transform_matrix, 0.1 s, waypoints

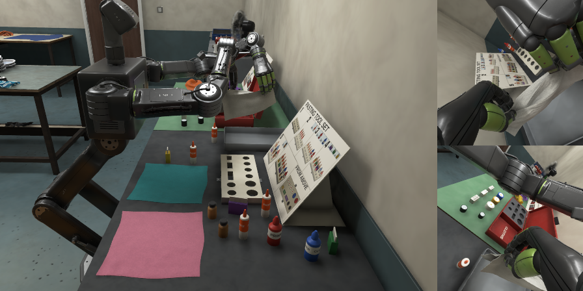R 424 185 247, 9 0 -100, -1 100 -1, 0, tips 16 46 121, 21 60 125, 5 56 124, -12 53 121, -28 57 109. L 590 195 248, 27 0 -96, 0 100 0, 0, tips 16 -46 122, 21 -61 125, 4 -60 125, -12 -56 122, -28 -57 109. Base. Camera 389 -1123 620, 1 90 -44, 100 0 2
right matrix: -0.996 -0.012 0.094 0.424 -0.013 1.000 -0.004 0.185 -0.094 -0.005 -0.996 0.247; gripper: 0.000; thumb: 0.016 0.046 0.121; index: 0.021 0.060 0.125; middle: 0.005 0.056 0.124; ring: -0.012 0.053 0.121; little: -0.028 0.057 0.109
left matrix: -0.964 -0.003 0.266 0.590 -0.002 1.000 0.003 0.195 -0.266 0.002 -0.964 0.248; gripper: 0.000; thumb: 0.016 -0.046 0.122; index: 0.021 -0.061 0.125; middle: 0.004 -0.060 0.125; ring: -0.012 -0.056 0.122; little: -0.028 -0.057 0.109
base: 0.000 0.000 0.000

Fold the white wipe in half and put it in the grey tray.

right matrix: -0.998 -0.009 0.064 0.457 -0.009 1.000 0.003 0.206 -0.064 0.002 -0.998 0.239; thumb: 0.017 0.052 0.119; index: 0.021 0.052 0.122; middle: 0.005 0.055 0.123; little: -0.028 0.058 0.109
left matrix: -0.965 -0.005 0.261 0.624 -0.004 1.000 0.003 0.214 -0.261 0.002 -0.965 0.238; thumb: 0.016 -0.053 0.119; index: 0.021 -0.054 0.123; middle: 0.004 -0.055 0.123; little: -0.028 -0.058 0.109
base: 0.001 0.000 0.000
